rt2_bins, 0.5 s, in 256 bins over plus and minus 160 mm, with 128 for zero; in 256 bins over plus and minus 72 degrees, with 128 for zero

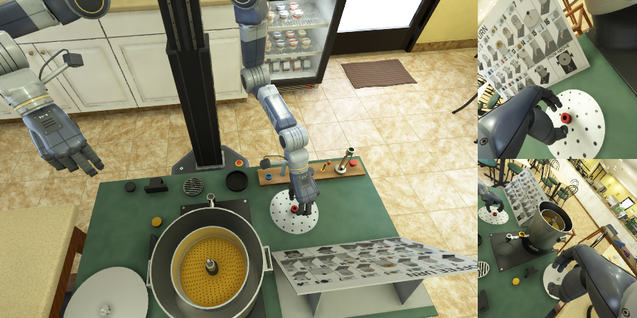R 481 -186 367, 0 0 -100, 81 58 0, 28, tips 15 25 124, 23 69 126, 6 68 126, -10 40 66, -21 39 60. L 485 325 46, 0 0 -100, -96 -28 0, 37, tips 15 -21 124, 24 -73 126, 7 -73 125, -10 -40 66, -21 -39 59. Base. Camera 830 113 807, -59 4 -81, 10 100 -2

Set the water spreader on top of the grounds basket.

0 128 128 128 128 128 128 178 128 128 128 128 128 128 128 128 128 128 128 128 128 128 128 130 127 108 128 127 127 156 128 128 128 128 128 128 128 128 128 128 128 128 128 128 128 128 128 128
